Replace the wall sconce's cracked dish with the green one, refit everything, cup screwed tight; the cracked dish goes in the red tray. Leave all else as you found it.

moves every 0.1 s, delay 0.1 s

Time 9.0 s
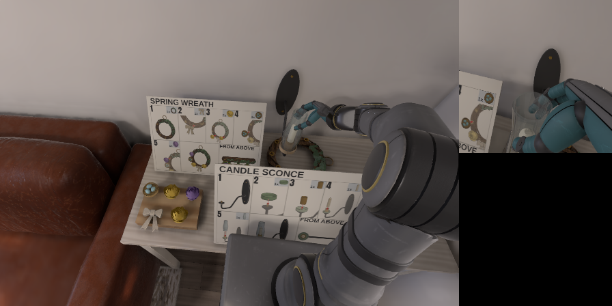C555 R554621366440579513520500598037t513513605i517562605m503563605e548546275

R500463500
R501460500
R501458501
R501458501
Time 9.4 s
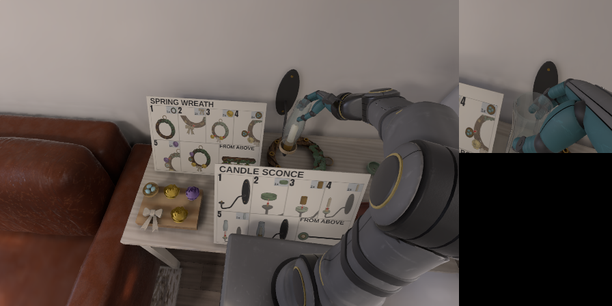C555 R554610366440579513520500598037t513513605i517562605m503563605e548544269

R500458500
R501459500500501500500
R502461500500506500500
R505464501500513500500
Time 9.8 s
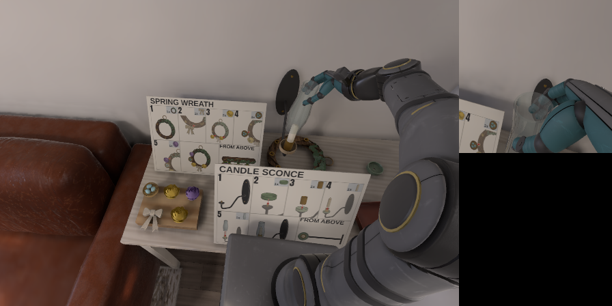C555 R554595366440579513521500598037t513513605i517562605m503563605e548544264

R516469504500525499500
R529476509500535499500
R543485514500540499500
R551493518500539499500
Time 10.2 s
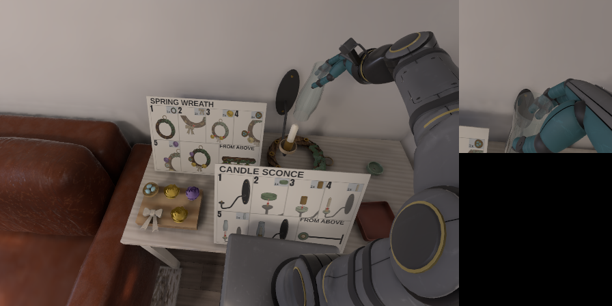C555 R559583368447580528546500589037t513513605i517562605m503563605e548543257

R555503520500536499500t500515497
R556511520500533499500
R554519520500531500500
R553525519500529500500
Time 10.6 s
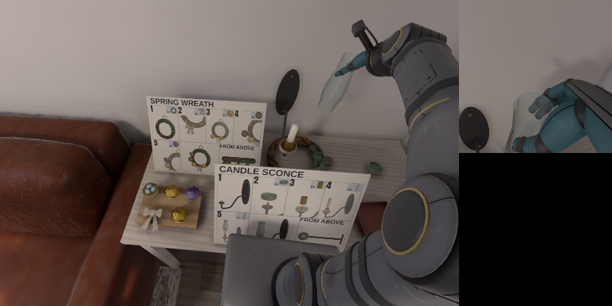C555 R581584376468580550584499554037t513513605i517562605m503564605e548544265

R550532518500527499500
R547537517499526499500
R543542516499525499500
R540546515500524500500
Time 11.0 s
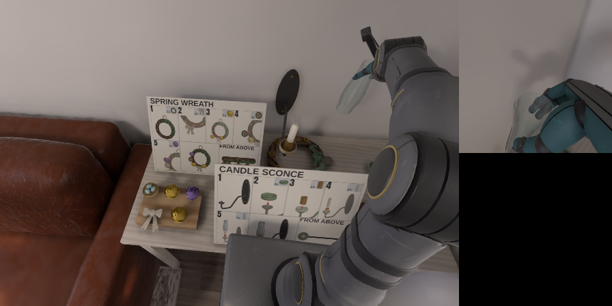C555 R598593382484580557596500527037t512513604i517562605m503564605e549546275

R536550513500523499500
R532553511499522499500
R527556510499520499500
R523558509499520500500
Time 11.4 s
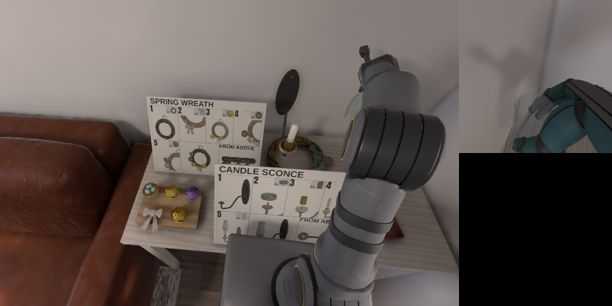C555 R611611387502581559600500498037t512513604i517562605m503564605e549553291

R519560507500519500500
R515561505500518500500
R511560503500516499500
R507556502499514500500
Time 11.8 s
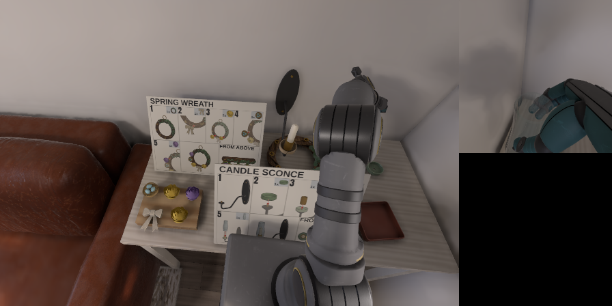C555 R620635390517581556596500472037t512513604i517562605m503564605e546571310

R504546501499511500500
R503537500500509500500
R502528499500507500500
R501522500500505500500
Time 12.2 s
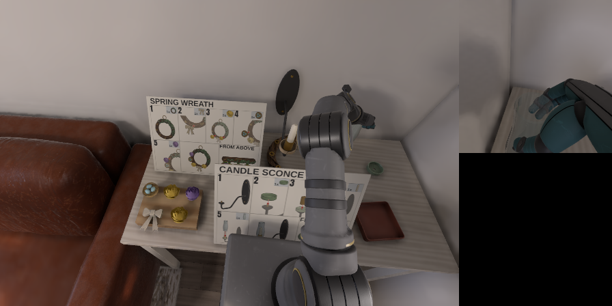C555 R622651391524581553591500459037t512513604i517562605m503564605e546580316

R500513500
hold
hold
hold
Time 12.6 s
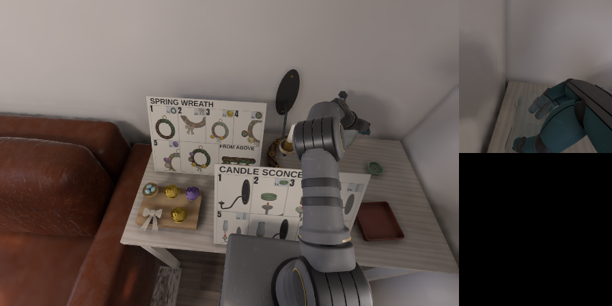C555 R622657391526581552589500455037t512513604i517562605m503564605e546585318

hold
hold
hold
R500499499
hold
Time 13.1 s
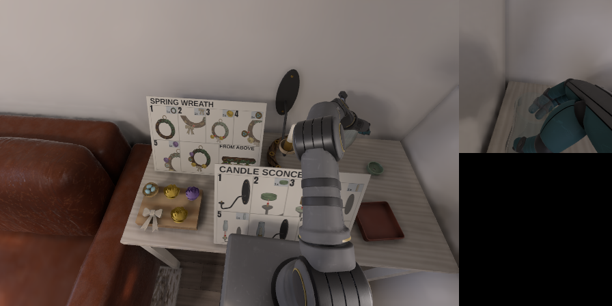C555 R622657391526581552590500456037t512513604i517562605m503564605e546585318

Rt502514498m500493498
hold
hold
R501500500
R500503500
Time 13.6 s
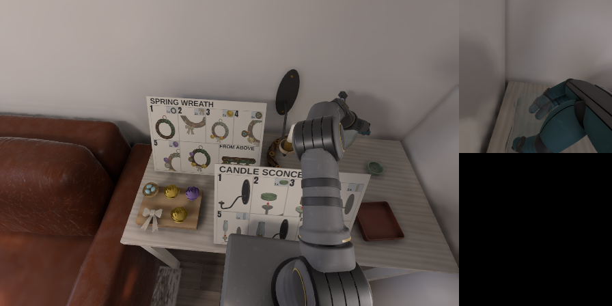C555 R622657391526581552590499456037t513513605i517562605m503563605e546585318

R500505500
R500506500
R500505500
R501504499
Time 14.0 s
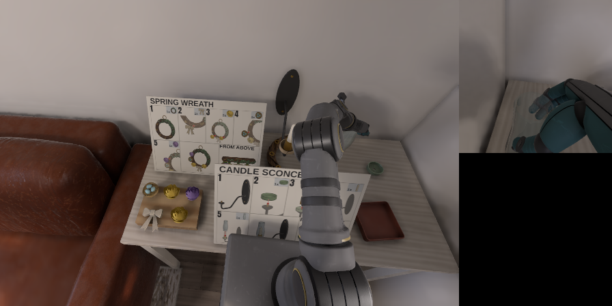C555 R622659391526581552590499456037t513513605i517562605m503563605e546586318

R500504499
R500503499
R500503500
R501503500
